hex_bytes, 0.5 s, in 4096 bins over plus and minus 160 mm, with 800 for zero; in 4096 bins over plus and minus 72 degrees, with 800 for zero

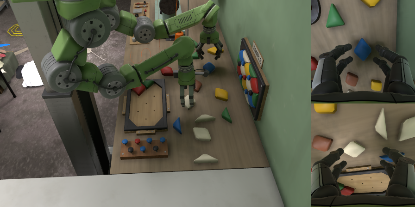R 90 834 948, 9 100 5, -16 6 -99, 92, tips 18 -54 147, 18 54 146, -18 53 147, -18 -53 147. L 223 844 1264, 8 99 9, 97 -5 -23, 55, tips 18 36 147, 18 -35 147, -18 -35 147, -18 35 147. Base. Camera 1704, -4 68 73, 100 6 0

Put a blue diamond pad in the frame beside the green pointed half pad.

80E8008038008008004558008008008008008008008008008008008007F57FB8D38578C879C6A98008288008007D98008007DA800800826800800800800
